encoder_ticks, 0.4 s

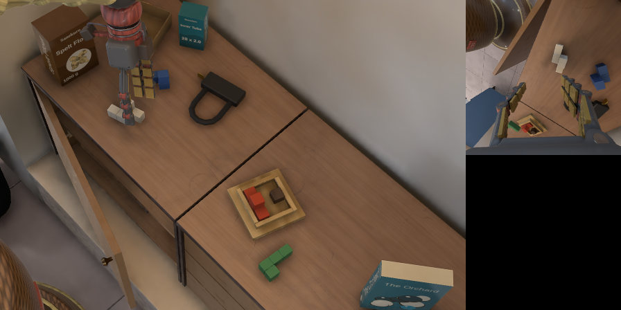R joints -35 20 31 83 -14 59 80, 512 270 106, -5 -30 -95, 58 77 -27, 82. Torso joints 33. Base. Camera 356 -519 1305, 22 44 -87, 93 -38 4
1645,2275,2405,2990,1883,2718,2959,82,33,0,0,2048

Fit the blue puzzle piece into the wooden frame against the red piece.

1611,2376,2370,2871,1897,2795,3267,82,33,0,0,2048
